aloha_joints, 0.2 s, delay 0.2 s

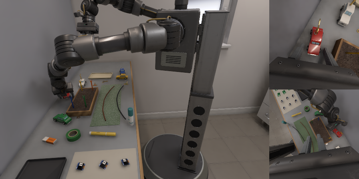R joints 109 -10 -85 62 -70 27 -105, 521 184 337, -7 50 -86, 99 14 1, 21. L joints 87 33 -124 69 -20 15 -94, 697 250 20, 35 -45 -82, -79 -62 0, 64. Torso joints 747. Base. Camera -34 904 520, 32 -82 -48, -94 -34 -3
[1.518, 0.574, -2.163, 1.198, -0.352, 0.262, -1.647, 0.58, 1.904, -0.178, -1.487, 1.087, -1.217, 0.465, -1.835, 0.19, 0.747, 0.000, 0.000, 0.000]

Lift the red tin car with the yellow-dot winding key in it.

[1.517, 0.574, -2.163, 1.196, -0.351, 0.263, -1.647, 0.35, 1.904, -0.178, -1.488, 1.086, -1.217, 0.466, -1.836, 0.19, 0.747, 0.000, 0.000, 0.000]
